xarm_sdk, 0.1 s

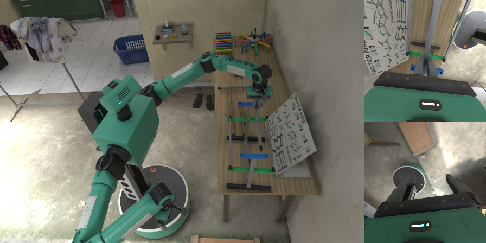R 405 -360 255, 0 0 -100, 0 -100 0, 110. L 682 254 387, -1 0 -100, -98 -21 1, 11. Base. Camera 706 -694 1340, -29 60 -75, 94 31 -11
right.set_servo_cartesian([405.1, -360.3, 254.7, -180.0, 0.1, 0.0])
right.set_gripper_position(850)
left.set_servo_cartesian([681.7, 253.9, 386.7, 179.4, 0.1, -77.7])
left.set_gripper_position(85)
base.move(0.0, 0.0, 0.0)

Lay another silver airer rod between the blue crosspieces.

right.set_servo_cartesian([404.4, -360.1, 255.1, -180.0, 0.1, 0.0])
left.set_servo_cartesian([686.4, 243.5, 386.7, 179.7, -0.2, -78.4])
left.set_gripper_position(1)
base.move(0.0, -0.1, 0.0)
